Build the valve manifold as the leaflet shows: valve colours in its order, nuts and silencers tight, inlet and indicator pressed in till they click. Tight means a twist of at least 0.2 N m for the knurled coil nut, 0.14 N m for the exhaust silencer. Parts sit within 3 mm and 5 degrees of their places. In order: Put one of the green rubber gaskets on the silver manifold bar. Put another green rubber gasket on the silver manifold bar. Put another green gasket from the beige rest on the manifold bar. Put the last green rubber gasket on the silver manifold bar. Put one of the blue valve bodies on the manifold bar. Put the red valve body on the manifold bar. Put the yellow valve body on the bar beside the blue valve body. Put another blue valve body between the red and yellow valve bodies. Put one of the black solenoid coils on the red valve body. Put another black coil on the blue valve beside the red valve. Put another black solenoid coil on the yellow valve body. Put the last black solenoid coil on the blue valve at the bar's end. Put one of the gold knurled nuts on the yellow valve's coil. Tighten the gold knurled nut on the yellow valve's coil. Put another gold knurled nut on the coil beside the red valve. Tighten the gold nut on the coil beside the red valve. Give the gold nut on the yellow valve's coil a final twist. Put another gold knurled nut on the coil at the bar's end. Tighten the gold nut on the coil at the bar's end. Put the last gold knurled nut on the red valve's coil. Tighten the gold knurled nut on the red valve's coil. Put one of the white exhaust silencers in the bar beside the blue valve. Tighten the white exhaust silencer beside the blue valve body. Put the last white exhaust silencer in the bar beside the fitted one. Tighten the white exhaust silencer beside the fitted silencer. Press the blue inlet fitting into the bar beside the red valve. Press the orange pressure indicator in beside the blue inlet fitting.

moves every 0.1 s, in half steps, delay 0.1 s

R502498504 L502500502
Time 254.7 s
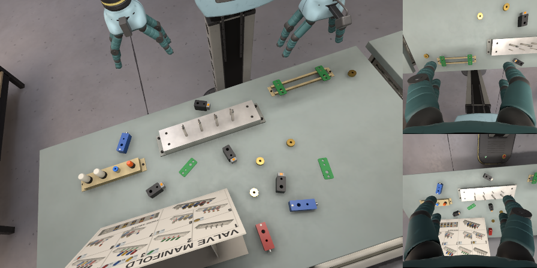C563 R450607357500600500598500521112t519434631i519566631m481566631r481434631e408560421 L553618363500600500402500479112t519566631i519434631m481434631r481566631e616585401

R502494504 L502494504
R502484502e502484498 L502484504e500486500
R500468502e502468498 L500466504e500468500
R500450502e502452498 L500450502e498454498
R500436504e504444500 L500438502e496444498
R502438504e502444498 L502438502e498446500
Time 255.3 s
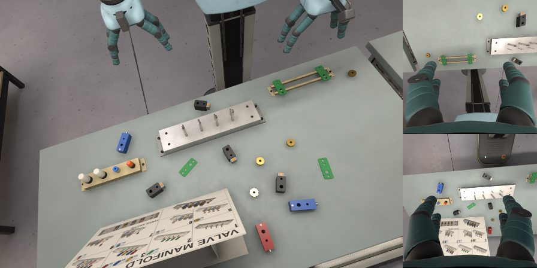C563 R450603357500600500598500521112t519434631i519566631m481566631r481434631e408555421 L553613363500600500402500479112t519566631i519434631m481434631r481566631e615581401

R502442504e502446498 L502444504e500446500
R502448502e500448496 L502448504e500450500
R500448502e502448498 L502448502e500448500
R500448502e500448498 L502448502e500450500
R500446504e502446498 L500448502e500448500
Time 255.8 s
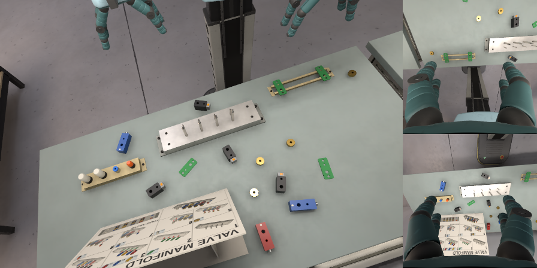C563 R450590357500600500598500522112t519434631i519566631m481566631r481434631e408544421 L553601363500600500402500479112t519566631i519434631m481434631r481566631e615570401

R502448504e500446498 L500448504e500450500
R502450504e500446498 L500450504e500450500
R502458504e498450496 L502458504e502454500
R502472504e498464496 L502472502e502466500
hold
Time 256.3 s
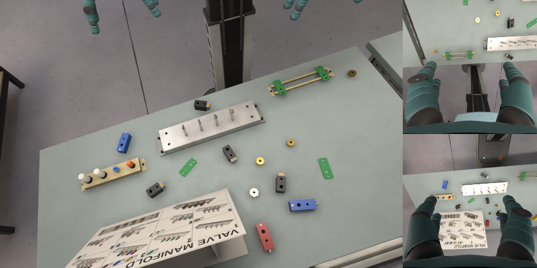C563 R450580357500600500598500521112t519434631i519566631m481566631r481434631e408533421 L553591363500600500402500479112t519566631i519434631m481434631r481566631e615559400

hold
hold
hold
R498498502
R484504503498494498500
R464514502498486494500
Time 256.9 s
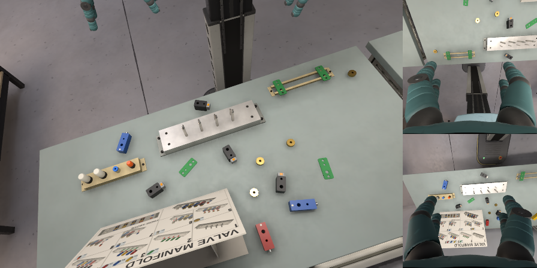C563 R450578357500600500598500521112t519434631i519566631m481566631r481434631e407531421 L553589362500600500402500479112t519566631i519434631m481434631r481566631e615556400

R446530498498476490500
R436552497499462486500e442596497
R442576493501446484500e437626481
R467596485499428486500e446648458
R505608476498412490500e467652431
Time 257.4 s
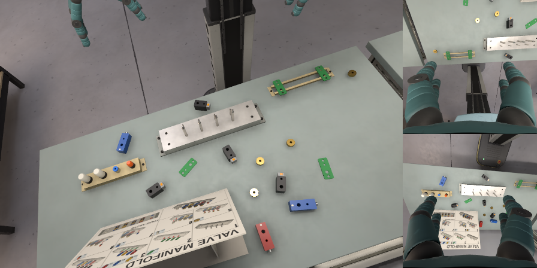C563 R441584357507600500593493537112t519434631i519566631m481566631r481434631e398546422 L553589363500600500402500479112t519566631i519434631m481434631r481566631e616556401

R545606470496398496500e488646406
R579592464492390502500e515630387 Le498498500
R599570466488390509500e537606378
R603548467487396515500e547570386
R591528476485412517500e554542402
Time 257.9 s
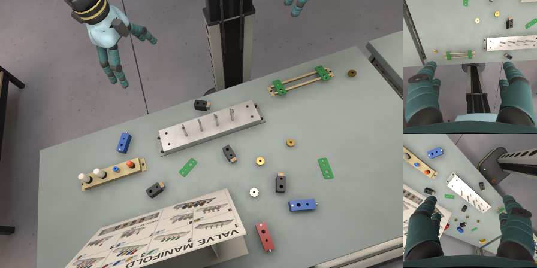C563 R448607350511599505541491591112t519434631i519566631m481566631r481434631e396575403 L553589362500600500402500479112t519566631i519434631m481434631r481566631e616556401

R569514483487434515500e541522430
R544504492490460510500e530510455
hold
hold
hold
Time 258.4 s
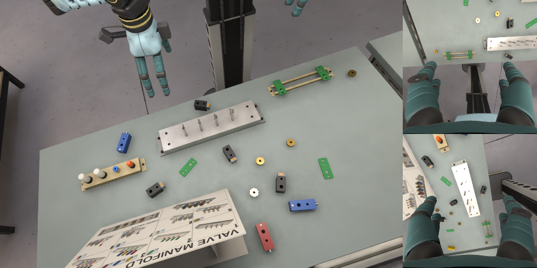C563 R461611345500600500497500600112t519434631i519566631m481566631r481434631e403580389 L553589363500600500402500479112t519566631i519434631m481434631r481566631e616556401

hold
hold
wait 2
R502498506
hold
hold
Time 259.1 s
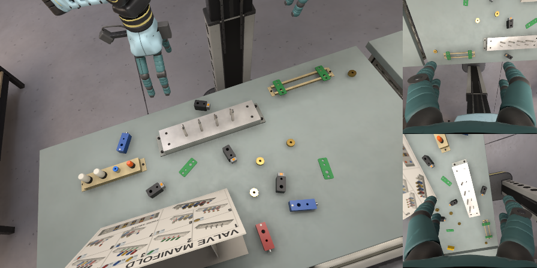C563 R461611345500600500497500600112t519434631i519566631m481566631r481434631e403580389 L553589363500600500402500479112t519566631i519434631m481434631r481566631e616556401

R502498504
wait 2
B501498500
B506492502
B515482505
B524471508
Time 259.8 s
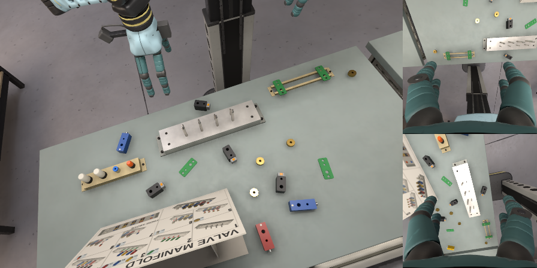C563 R461610345500600500496500600112t519434631i519566631m481566631r481434631e402580388 L553589362500600500402500478112t519566631i519434631m481434631r481566631e615556400

B531461509
L490502490 B537454511
B540450512
B541450513
B539451512
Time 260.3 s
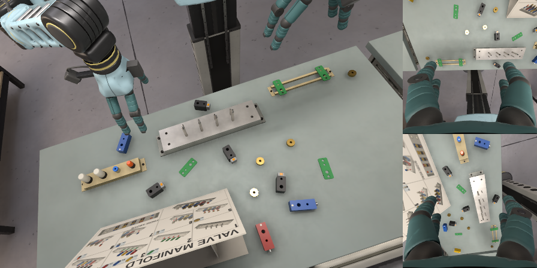C563 R448611322500600500493500600112t519434631i519566631m481566631r481434631e389581364 L539589342500600500403500475112t519566631i519434631m481434631r481566631e601556383

B536455511
B531462509
B524471507
B515482505
B506492502
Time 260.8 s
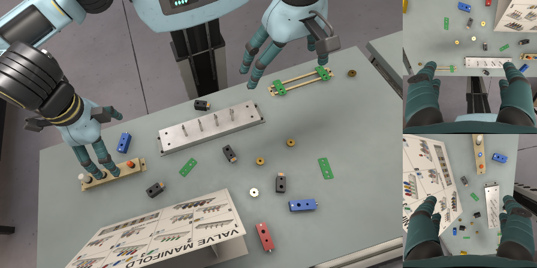C563 R435611296500600500489500599112t519434631i519566631m481566631r481434631e376580338 L526589320500600501404501472112t519566631i519434631m481434631r481566631e587556365

hold
hold
hold
hold
hold
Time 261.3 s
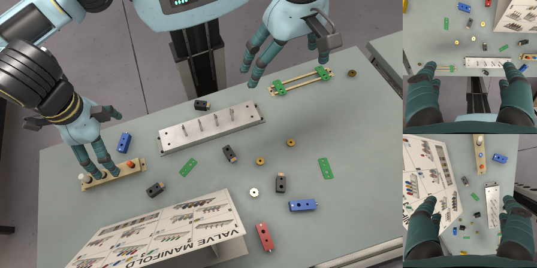C563 R436610297500600500489500599112t519434631i519566631m481566631r481434631e374580335 L526589321500600500404500471112t519566631i519434631m481434631r481566631e585556363

hold
hold
hold
L512518503t500493500i500507500m500507500r500493500e506500506
L524544493500502500500t500488500i500512500m500512500r500488500e517506513
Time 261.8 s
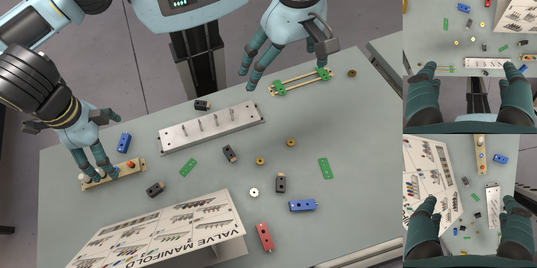C563 R435611296500600500489500599112t519434631i519566631m481566631r481434631e374580335 L526589320500600500404500471112t519566631i519434631m481434631r481566631e585556363

L541582484500506500500t500488500i500512500m500512500r500488500e529522521
L557610477500508500500t500489500i500511500m500511500r500489500
L567630477498508500500t500489500i500511500m500511500r500489500
L571638477498508500500t500489500i500511500m500511500r500489500
L571642477498508500500t500489500i500511500m500511500r500489500
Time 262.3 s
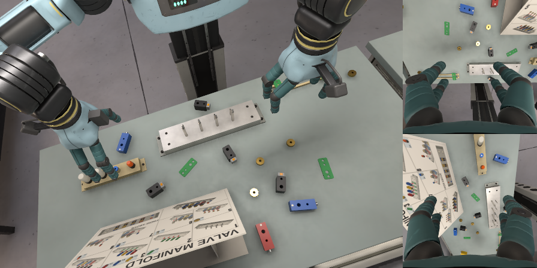C563 R435611296500600500489500599112t519434631i519566631m481566631r481434631e374580335 L534606316500600501403500475082t519548631i519450631m481450631r481550631e591562367

L571642475498508500500t500489500i500511500m500511500r500489500
L571642475498508500500t500488500i500511500m500511500r500489500
L571642475498508500500t500490500i500511500m500511500r500489500
L571642475498510498500t500495500i500505500m500505500r500495500
L573642475498510498500t500497500i500505500m500505500r500495500
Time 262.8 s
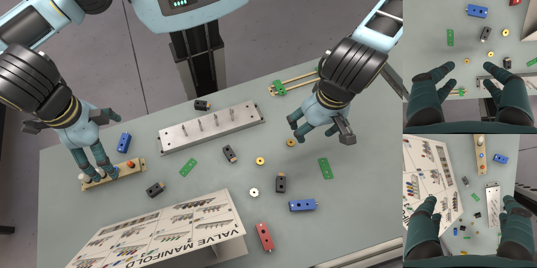C563 R435611296500600500489500599112t519434631i519566631m481566631r481434631e374580335 L550640310499600501402500481046t519530631i519467632m481467632r481533632e596575371

L573642475496508498500t500496499i500505499m500505499r500495499
L573642475496508500500t500490498i500514497m500514497r500486497
L571640475496508500500t500501500i500502500m500502500r500498500
L567634475498508500500
L557612479496506498500t500505501
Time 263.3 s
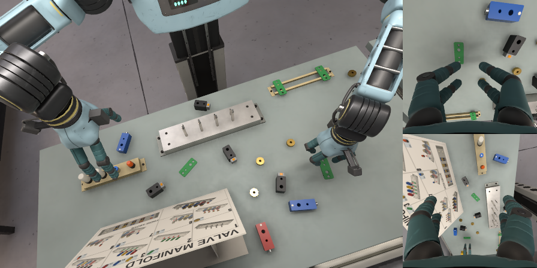C563 R436611296500600500489500599112t519434631i519566631m481566631r481434631e374580335 L565670304499600501401499488033t519525631i519476630m481476630r481524630e594588371

L541584486496506498500
L524546493
L512520497
hold
hold
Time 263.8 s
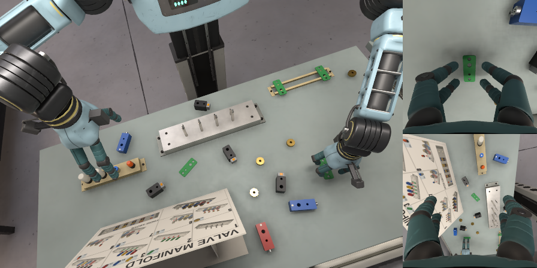C563 R436611296500600500489500599112t519434631i519566631m481566631r481434631e374580335 L572684301500600500400500491039t519528631i519472631m481472631r481528631e590595368

hold
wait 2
L498498504
hold
hold
L500498502
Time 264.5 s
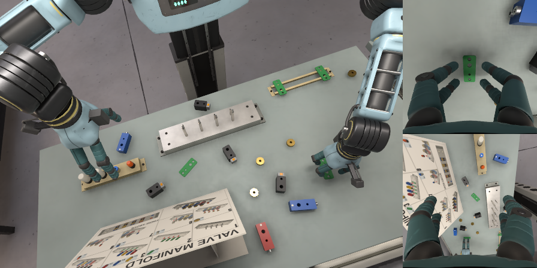C563 R436611296500600500489500599112t519434631i519566631m481566631r481434631e374580335 L572684301500600499400500491039t519528631i519472631m481472631r481528631e590595369

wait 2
L500500502
L502506502502498500500
L502510502
L502512502
L500512502
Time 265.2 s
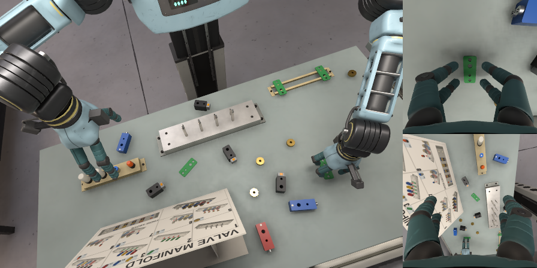C563 R436611296500600500489500599112t519434631i519566631m481566631r481434631e374580335 L572685301500600500400500490039t519528631i519472631m481472631r481528631e589596368

L500512502
L500512502
L500514502
L500514502
L500514502
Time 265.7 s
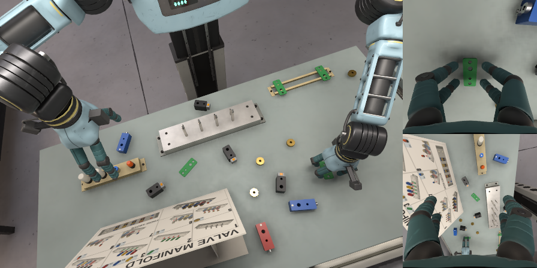C563 R435611296500600500489500599112t519434631i519566631m481566631r481434631e374580335 L572688301500600501400500490039t519528631i519472631m481472631r481528631e588597367

L500512502
L500510502
L500498502
hold
hold
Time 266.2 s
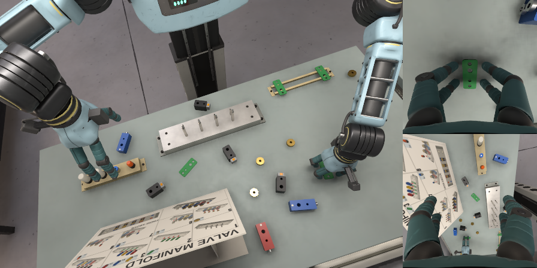C563 R435611297500600500489500599112t519434631i519566631m481566631r481434631e374580335 L572690301500600500400500490039t519528631i519472631m481472631r481528631e587599367

hold
hold
hold
Lt500498500i500502500m500502500r500498500
Lt500488500i500512500m500513500r500488500
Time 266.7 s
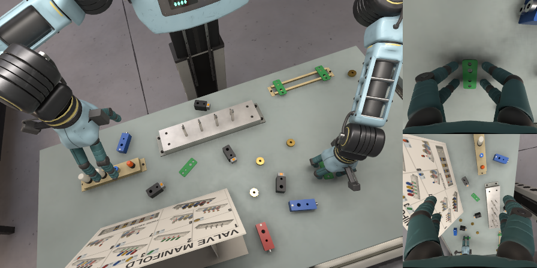C563 R435611296500600500489500599112t519434631i519566631m481566631r481434631e374580335 L572690301500600500400500490039t519528631i519472631m481472631r481528631e587598367

Lt500488500i500512500r500488500
Lt500491500m500509500
L500500504t500496499i500507498m500507498r500493498
Lt500493498i500510497m500510497r500490497
L500502504i500510497
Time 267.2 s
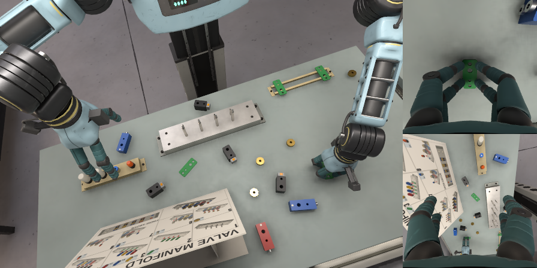C563 R435611296500600500489500599112t519434631i519566631m481566631r481434631e374580335 L572689301500600500400500490016t519516631i519484631m481484631r481516631e587598367

hold
L500502502m500506498r500494498
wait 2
L498494502
L492484506
L475466515500498500500
L449448528500496500500
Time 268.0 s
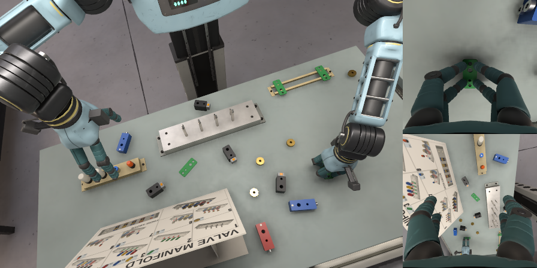C563 R436611296500600500489500599112t519434631i519566631m481566631r481434631e374580335 L572689301500600500400500490010t519513631i519487630m481487630r481514630e587598367

L418436544500494500500
L396432555500492500500
L383432563500492500500
L377432566502492502500
L377432566502492502500
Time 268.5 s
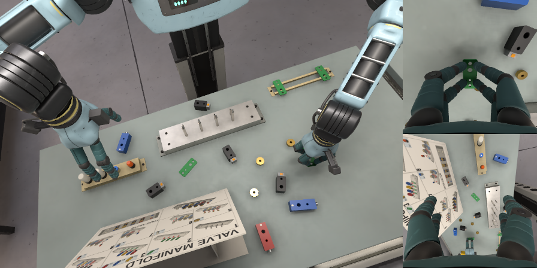C563 R435611297500600500489500599112t519434631i519566631m481566631r481434631e374580335 L555676309501600499401501486010t519513631i519487630m481487630r481514630e592592370

L377432566502492502500
L377430566502492502500
L375432566502492500500
L375438566502492500500
L373448566502492500500
